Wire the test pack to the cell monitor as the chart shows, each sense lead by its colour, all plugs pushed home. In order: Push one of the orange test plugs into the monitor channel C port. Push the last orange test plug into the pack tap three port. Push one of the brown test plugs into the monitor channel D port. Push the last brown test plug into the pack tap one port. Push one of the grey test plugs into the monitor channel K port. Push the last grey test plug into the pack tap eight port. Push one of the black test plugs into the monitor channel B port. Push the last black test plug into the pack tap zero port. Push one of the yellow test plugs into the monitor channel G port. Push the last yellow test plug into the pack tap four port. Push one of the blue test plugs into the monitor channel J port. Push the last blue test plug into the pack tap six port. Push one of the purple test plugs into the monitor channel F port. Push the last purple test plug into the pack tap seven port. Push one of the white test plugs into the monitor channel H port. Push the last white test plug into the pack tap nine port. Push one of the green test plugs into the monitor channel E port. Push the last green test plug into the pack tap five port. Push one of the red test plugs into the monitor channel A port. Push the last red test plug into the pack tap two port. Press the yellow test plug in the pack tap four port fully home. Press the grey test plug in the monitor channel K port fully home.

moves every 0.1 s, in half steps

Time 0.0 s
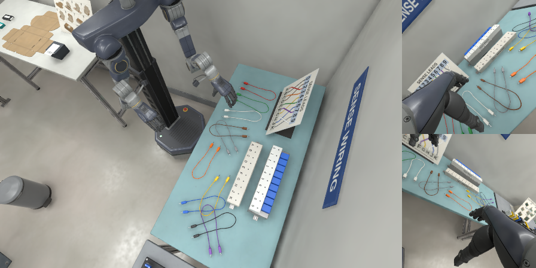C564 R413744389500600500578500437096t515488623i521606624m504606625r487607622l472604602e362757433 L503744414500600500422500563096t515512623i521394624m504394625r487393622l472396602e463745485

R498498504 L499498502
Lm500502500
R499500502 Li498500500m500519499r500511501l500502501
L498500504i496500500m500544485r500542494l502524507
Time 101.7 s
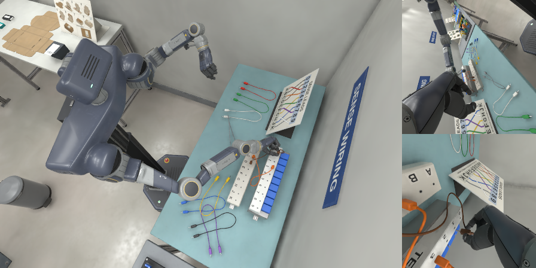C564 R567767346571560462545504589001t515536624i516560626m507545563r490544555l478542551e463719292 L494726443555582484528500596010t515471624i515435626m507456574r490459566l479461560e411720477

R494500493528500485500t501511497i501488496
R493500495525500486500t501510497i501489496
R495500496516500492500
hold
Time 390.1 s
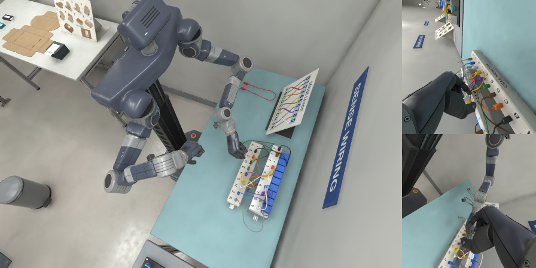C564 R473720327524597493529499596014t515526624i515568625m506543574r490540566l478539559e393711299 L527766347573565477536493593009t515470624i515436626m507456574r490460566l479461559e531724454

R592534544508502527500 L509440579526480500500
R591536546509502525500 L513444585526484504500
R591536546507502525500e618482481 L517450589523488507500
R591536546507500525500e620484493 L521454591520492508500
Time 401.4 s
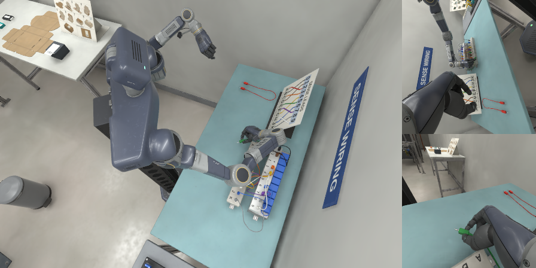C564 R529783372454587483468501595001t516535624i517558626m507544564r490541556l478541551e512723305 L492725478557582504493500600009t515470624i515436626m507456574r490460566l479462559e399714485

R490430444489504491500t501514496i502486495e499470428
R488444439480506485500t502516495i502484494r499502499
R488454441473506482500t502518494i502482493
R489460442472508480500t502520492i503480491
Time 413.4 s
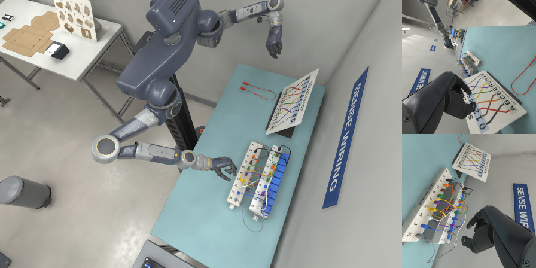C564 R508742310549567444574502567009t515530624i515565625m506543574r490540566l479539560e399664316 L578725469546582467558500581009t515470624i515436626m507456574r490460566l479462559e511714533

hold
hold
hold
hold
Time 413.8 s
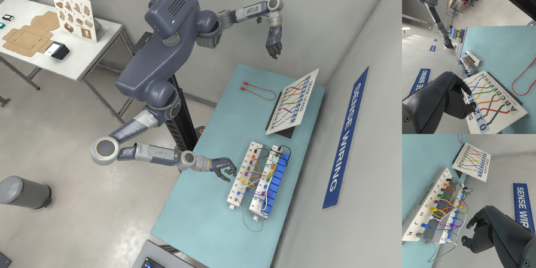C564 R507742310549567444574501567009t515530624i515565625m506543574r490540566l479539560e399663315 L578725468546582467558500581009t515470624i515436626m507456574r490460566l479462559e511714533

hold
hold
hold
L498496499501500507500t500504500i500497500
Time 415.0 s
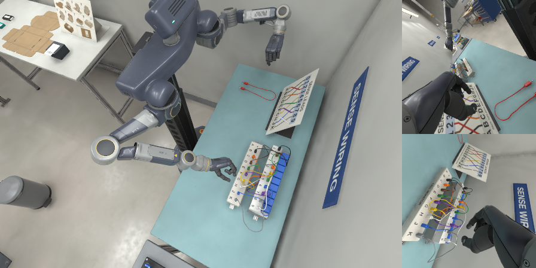C564 R507742310549567444574502567009t515530624i515565625m506543574r490540566l479539560e399663316 L571738468508597478553514583014t515474624i515433626m507456574r490460566l479462559e518711531

L465578496515500532500e506516490
L462582497518500531500e511512489
L462582497518500529500e512516487
L462582497518502529500e513520484
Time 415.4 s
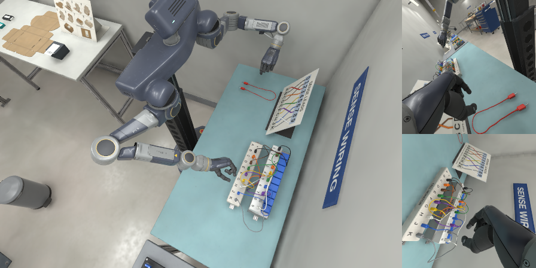C564 R508742310549567444574502567009t515530624i515565625m506543574r490540566l479539560e399663316 L562757468485598491549516586014t515474624i515433626m507456574r490460566l479462559e520714529

L462582497520502530500e517520479
L464580498523502529500e520520478
L467578497524502527500e525518476
L468574498524504525500e527518472
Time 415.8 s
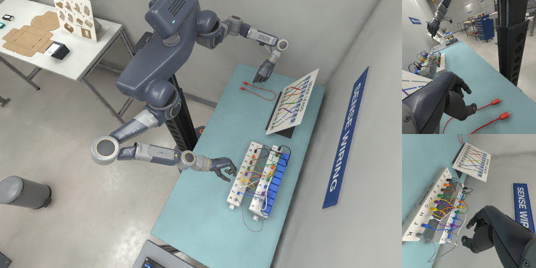C564 R507742310549567444574502567009t515530624i515565625m506543574r490540566l479539560e399663316 L554774468463593507548512587014t515474624i515433626m507456574r490460566l479462559e524719524

L472566499525504523500e530516469
L475560498526504521500e531514467
L478552500524504521500e532514464
L484538502521504517500
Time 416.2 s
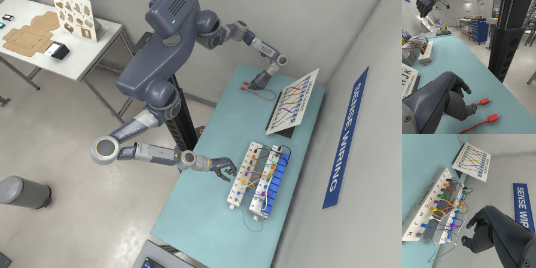C564 R508742310549567444574502567009t515530624i515565625m506543574r490540566l479539560e399663316 L548788468448582526549504587014t515474624i515433626m507456574r490460566l479462559e531722516

L488524502515502511500
L493510501509502504500
L497502501
L499498502500500500500
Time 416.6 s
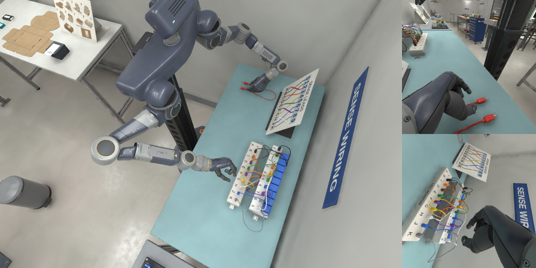C564 R508742310549567444574502567009t515530624i515565625m506543574r490540566l479539560e399663316 L546791469445576533550499586014t515474624i515433626m507456574r490460566l479462559e534723513

hold
L497500501
L489504506
L478506512
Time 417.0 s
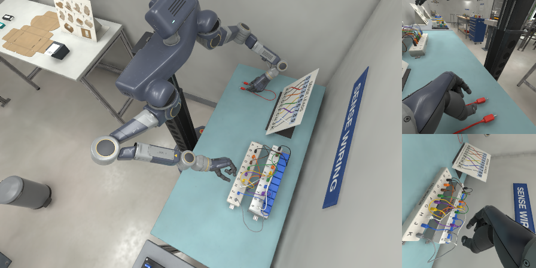C564 R508742310549567444574501567009t515530624i515565625m506543574r490540566l479539560e399663316 L546791469444576533550500587014t515474624i515433626m507456574r490460566l479462559e533724513

L469512518
L468520519
L477530514
L489536506e499510493
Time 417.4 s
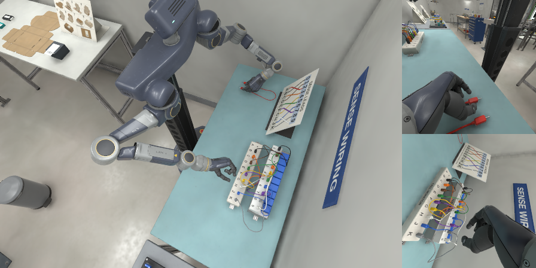C564 R507742310549567444574501567009t515530624i515565625m506543574r490540566l479539560e399663316 L540795473444576533550500587014t515474624i515433626m507456574r490460566l479462559e528726516

L497530501e506506492
L498520499e503506493
Le500502496
Lt499496500i500504500
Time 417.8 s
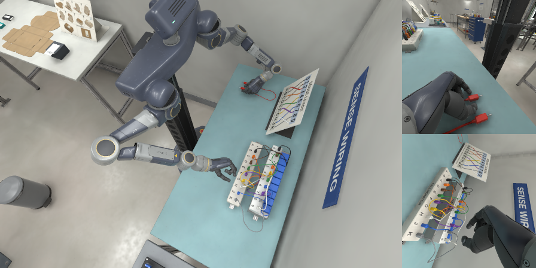C564 R508742310549567444574501567009t515530624i515565625m506543574r490540566l479539560e399663315 L540800473444576533550500586014t516474624i516434625m507456574r490460566l479462559e529727514

hold
L498506504i500504500
Lt499496500i500505500
Li500505500
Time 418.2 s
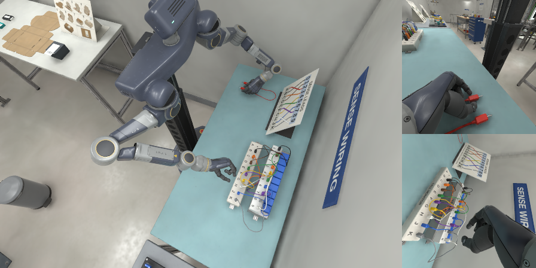C564 R507742310549567444574501567009t515530624i515565625m506543574r490540566l479539560e399664315 L540800472444576532550500587010t517471624i516436626m507456574r490460566l479462559e529727514

Lt499496500i500506500
Lt499496500i500507499
Lt499496500i500508499
Lt498496500i500508499
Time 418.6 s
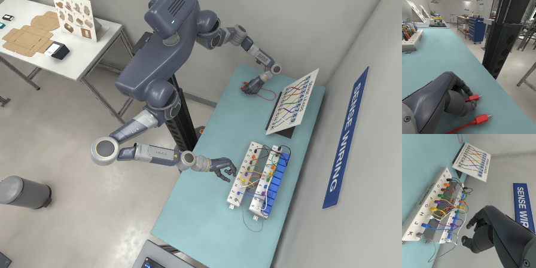C564 R507742310549567444574501567009t515530624i515565625m506543574r490540566l479539560e399663315 L539800472444576532550500587003t517467625i516441626m507456574r490460566l479462559e529727514

Lt499496499i500506498l500499500
Lt500487495i502514494m500500498r500499498l500499498
Lt501479492i504522490m500500497r500500497l501500497
Lt501478491i504522490m500500497r500500497l501499497
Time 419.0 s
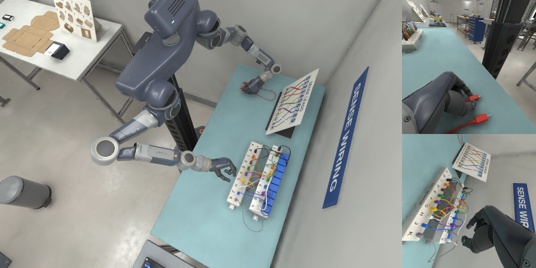C564 R507742310549567444574501567009t515530624i515565625m506543574r490540566l479539560e399663315 L540800473444576532550500586001t517466624i516443625m507456572r490460564l479461557e529727514

Lt501478491m500500497r500500497l501499498
Lm500500497r500500497l501499498
Lm500500497r500500497l500500498
hold
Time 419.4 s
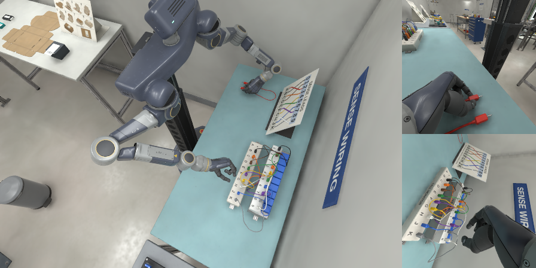C564 R507742310549567444574501567009t515530624i515565625m506543574r490540566l479539560e399663315 L539800473444576532550500587000t517465624i516443625m507456568r490460561l479460554e529727514

L498502504499500497500t501479492m500500497r500499497l500500498
L499492502495498491500
L497476497492498484500
L497460481489500474500t500482493i503519492m500500497r500499498l500499499
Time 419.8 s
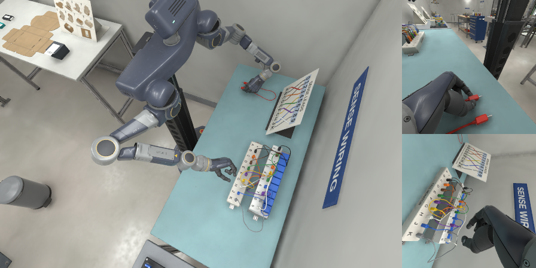C564 R508742310549567444574502567009t515530624i515565625m506543574r490540566l479539560e399663315 L540798472449581529549500587001t516465624i516443625m507456566r490459558l479460552e525726518

L496452462485500468500t500488496i502512496l500499499
L496452442483498467500t500491497i502510497l500499499e468492526
L497458428482498469500m500499499r499499499l500499499
L498464415482498469500t500490497i502512496
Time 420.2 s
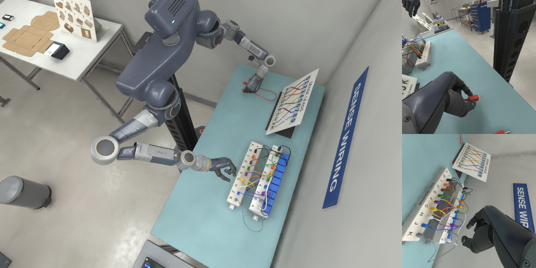C564 R507742310549567444574501567009t515530624i515565625m506543574r490540566l479539560e399663316 L540788460470594518549499587002t516465624i516442626m507455563r490458556l478458551e518725523

L499468407482498469500t500491497i501511496
L501470403484500470500
L499474402485500472500t501488496i502513495e518516477
L500476400485498472500t501485495i502515494
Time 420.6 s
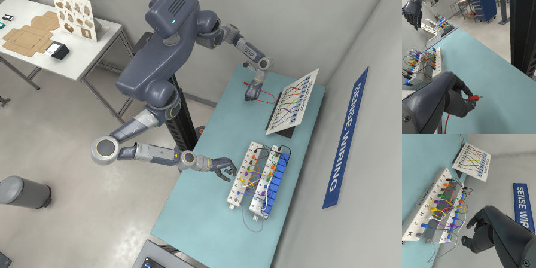C564 R508742310549567444574502567009t515530624i515565625m506543574r490540566l479539560e399663316 L541783441489599508548498588002t515466624i516443626m507455563r490457556l478458551e519728520

L500478400485498472500t502483494i503517493
L502482401485500472500t502481493i503518492
L502484401486500475500t502478492i504520491
L502486399486498475500i504521491
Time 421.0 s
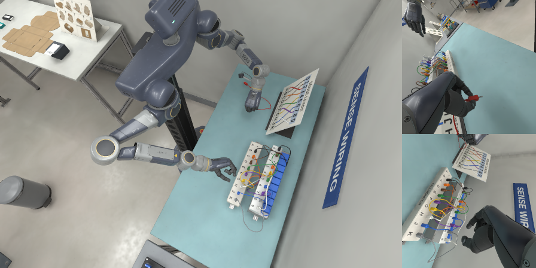C564 R507742310549567444574502567009t515530624i515565625m506543574r490540566l479539560e399663316 L542778416511599497547498588002t516466624i516444625m507455563r490457556l478458551e526733510

L502486399485498472500
L500490400484500472500
L502492401484500470500
L502496401485498468500
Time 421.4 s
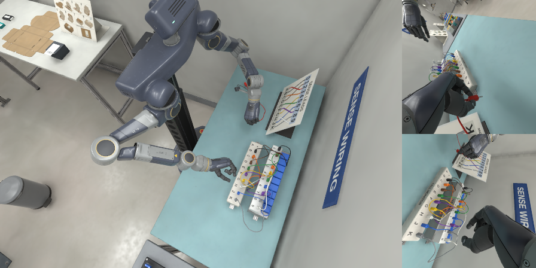C564 R507742310549567444574502567009t515530624i515565625m506543574r490540566l479539560e399663316 L543775393531594486546498589001t516465624i516443625m507455563r490457556l478458551e531739497

L503500402483498467500
L504508411481500466500
L505514424482500465500
L505524441482498465500
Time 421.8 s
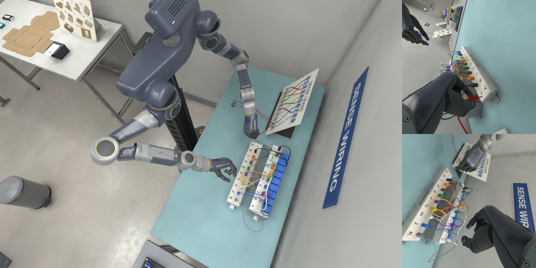C564 R507742310549567444574501567009t515530624i515565625m506543574r490540566l479539560e399663316 L545776374550583476545499589001t516465624i516443625m507455563r490457556l478458551e530745483

L505530457483498467500
L504530476485500472500
L501526492491500481500
L502516501496500490500t502482493i503519492
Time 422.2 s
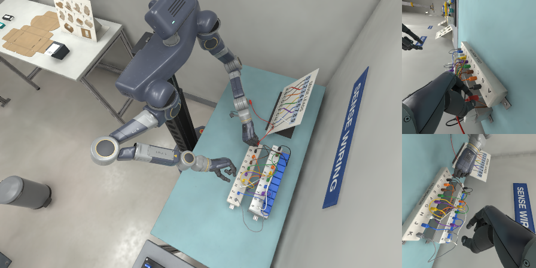C564 R507742310549567444574501567009t515530624i515565625m506543574r490540566l479539560e399663316 L546781365567567468544499590001t516465624i516443625m507455563r490457556l478458551e520751481

Lt502488496i502512496r500499499
Lt502490497i502510497
Lt501490497
L498500504
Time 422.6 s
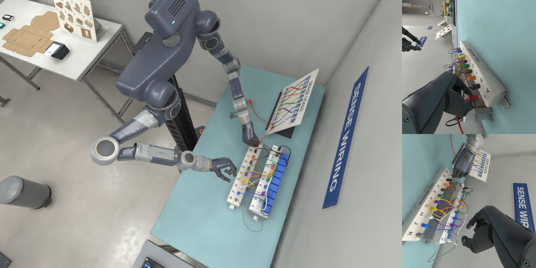C564 R507742310549567444574501567009t515530624i515565625m506543574r490540566l479539560e399663316 L546782365568565467544499590002t516465624i516442626m507455563r490457555l478458551e519751481

hold
L498502504498500499500
L500506506496500498500
L501510507496500498500
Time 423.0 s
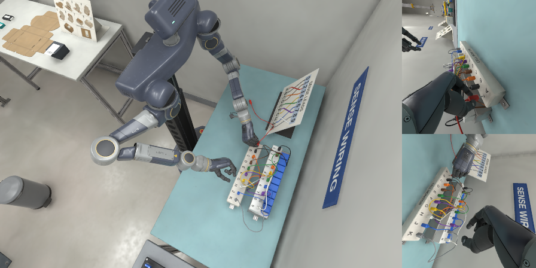C564 R507742310549567444574501567009t515530624i515565625m506543574r490540566l479539560e399663316 L546782365569565467544500590002t516465624i516442626m507455563r490457555l478458551e518752482

L500510504
L500508504
L498508504
L498508504
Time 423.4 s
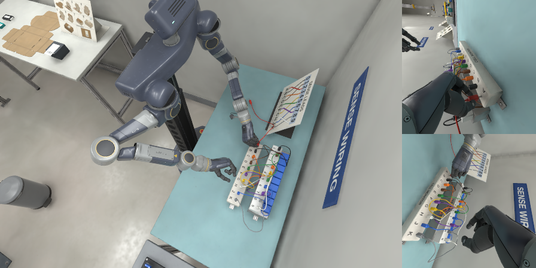C564 R507742310549567444574501567009t515530624i515565625m506543574r490540566l479539560e399663316 L546784365569564466544501590002t516465624i516442626m507455563r490457555l478458551e517752483

Lt501489497i501512496
Lt502487496i502515495
Lt502485495i503517494
Lt503483494i504519492
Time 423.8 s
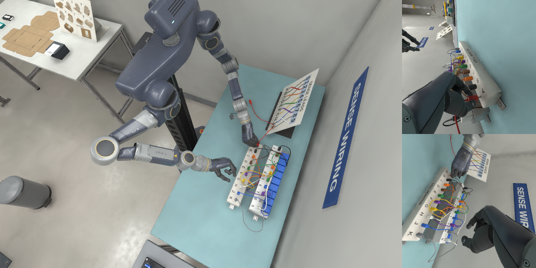C564 R507742310549567444574501567009t515530624i515565625m506543574r490540566l479539560e399663315 L546784365569564466544501590002t515465624i516443626m507455563r490457555l478458551e517752483

L502508505t504473488i506528486r500500501
L504518510t505465482i506536479
L509528515t505464481i506536478
L509536515t506464481
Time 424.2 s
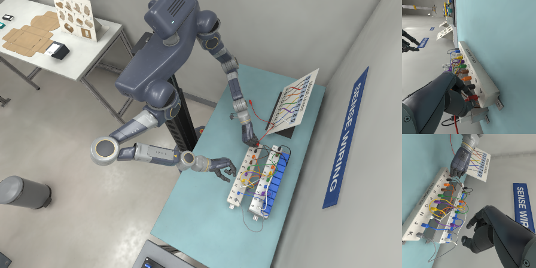C564 R507742310549567444574501567009t515530624i515565625m506543574r490540566l479539560e399663315 L546786366569563465544502590000t515464624i516443626m507455563r490457556l478458551e516752484

L509538515i508537478
L510528513t508467483r500500499
hold
L508514512504498502500
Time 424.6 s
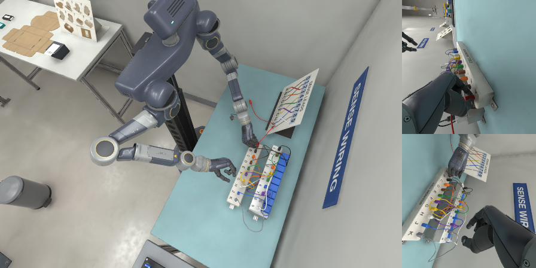C564 R507742309549567444574501567009t515530624i515565625m506543574r490540566l479539560e399663315 L546789366569563464545502589000t513461622i515440626m507455563r490457556l478458551e516752484

hold
hold
L502508505502498501500t507476489i506532485
L497500501500500500500t502492497i502512496
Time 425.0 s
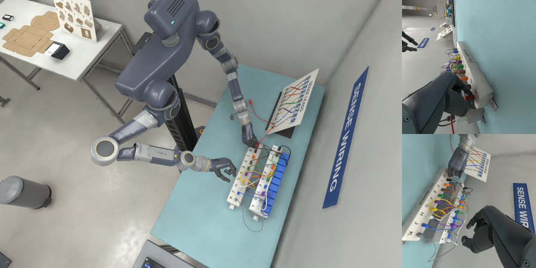C564 R507742310549567444574501567009t515530624i515565625m506543574r490540566l479539560e399663315 L546789366568563464545503589000t513461623i515440626m507455563r490457556l478458551e516752484

L497500501t500501500i500499500
Lt500501500i500497500
Lt500502500i499497500
Lt500503500i499496500
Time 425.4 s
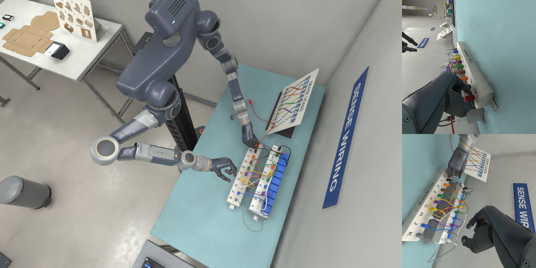C564 R508742310549567444574501567009t515530624i515565625m506543574r490540566l479539560e399663316 L546789366568564464545503589003t513464623i515437626m507455563r490457556l478458551e516752484

Lt501506500i499497499m500502503r500502504l500502504
Lt502505501i500499499m500501503r500501504l500501503
L500498504m500501507r500502507l501502506
Lt501502501i500501500l501500503
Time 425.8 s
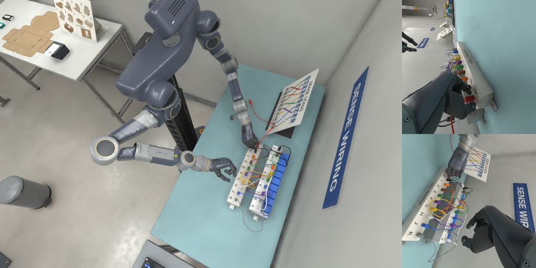C564 R507742310549567444574501567009t515530624i515565625m506543574r490540566l479539560e399663316 L546789366568564464545503589009t514470624i515435625m507456567r490459561l478460555e516752484

Lr500500503l500500503
Lm499500502r500500502l500500502
Lm499500502r500500502
Lm500500502
L495490507t500503500i500498500m500500502r500500501l500500501
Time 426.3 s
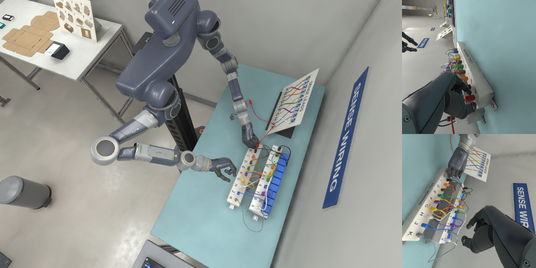C564 R507742310549567444574501567009t515530624i515565625m506543574r490540566l479539560e399663316 L546789366568564464545503589010t515471624i515435626m506457572r490459565l478460558e516752484

L489474511m500500502
L483452519503500503500m500500502
L477432530508504507500l501501501
L480428539515508515500
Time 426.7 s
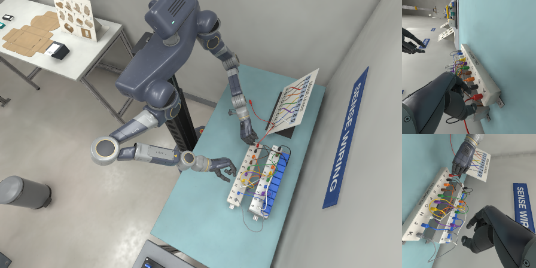C564 R507742310549567444574501567009t515530624i515565625m506543574r490540566l479539560e399663316 L543779370566566465546501589014t514473624i515433626m506457574r490459566l478461559e519750488

L484438543521510522500
L494448545522512524500
L499454549522512524500
L504462554524512525500
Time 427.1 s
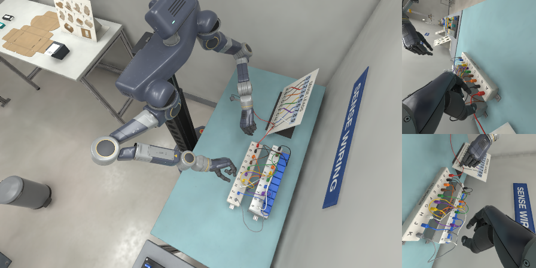C564 R507742310549567444574501567009t515530624i515565625m506543574r490540566l479539560e399663316 L541769379553579471552496585014t515473624i515433626m506457574r490460566l479461560e537737491

L508468555524512525500e550440516
L513474557524512525500e536448517
L516480561524512525500
L518484561524512525500
